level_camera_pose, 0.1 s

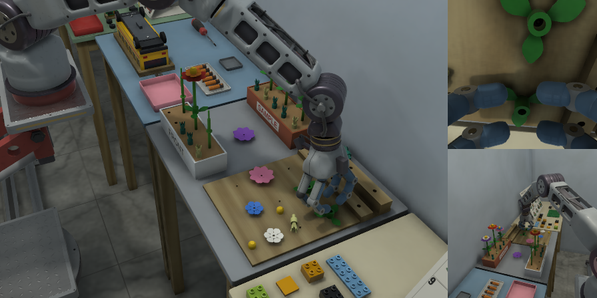R 222 702 655, 13 98 -18, 82 0 57, 22, tips 18 -19 131, 18 19 131, -18 19 130, -18 -19 130. Base. Camera 734, 0 64 77, 100 0 0
R556675414513598482582500557022t500500500i500500500m500500500r500500500 B500500500

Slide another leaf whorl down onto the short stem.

R556680414513598482582500557022
